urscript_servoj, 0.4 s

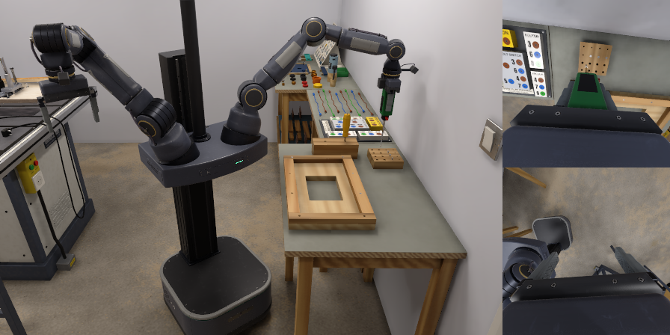R joints -30 -28 -41 91 -39 104 -20, 206 -482 402, 0 0 -100, 0 -100 0, 110. L joints 62 30 23 59 -26 80 13, 368 650 243, 0 1 -100, 82 -57 0, 42. Torso joints 586. Base. Camera 1305 -619 810, -73 47 -49, 56 83 -2
servoj([-0.5177, -0.4929, -0.7134, 1.5889, -0.6864, 1.8142, -0.3553]) # right
rq_move(0) # right
servoj([1.0900, 0.5193, 0.4056, 1.0248, -0.4616, 1.3878, 0.2354]) # left
rq_move(158) # left
set_torso([0.586])
set_base([0.000, 0.000, 0.0000])

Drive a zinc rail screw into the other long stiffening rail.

servoj([1.0615, 0.2719, 0.4124, 1.4677, -0.4082, 1.2186, 0.3923]) # left
rq_move(181) # left
